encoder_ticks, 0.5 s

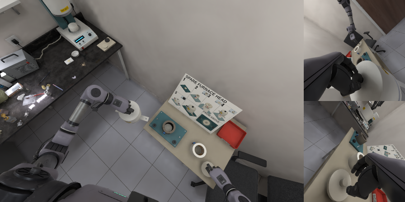R joints -44 38 83 -64 27 47, 194 -398 899, 24 -15 -96, 56 83 1, 37, tips 15 20 125, 23 72 126, 5 72 126, -12 41 60, -27 39 54. L joints -4 33 98 -101 85 76, 371 226 1087, 27 -18 -95, 22 97 -12, 23, tips 15 -28 124, 22 -66 126, 5 -65 125, -12 -43 55, -28 -40 51. Torso joints 694. Base. Camera 213 18 1781, 34 11 -93, 31 -95 0
1548,2476,2990,1322,2355,2588,37,15,20,125,23,72,126,5,72,126,-12,41,60,-27,39,54,2008,2422,3163,899,3010,2908,23,15,-28,124,22,-66,126,5,-65,125,-12,-43,55,-28,-40,51,694,0,0,2048

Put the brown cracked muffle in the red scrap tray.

1578,2480,3136,1019,2369,2901,76,15,-1,125,25,93,126,5,94,126,-12,40,65,-27,38,58,2008,2423,3165,900,3010,2910,8,21,-68,105,20,-42,117,5,-48,117,-12,-43,55,-28,-40,51,694,0,0,2048
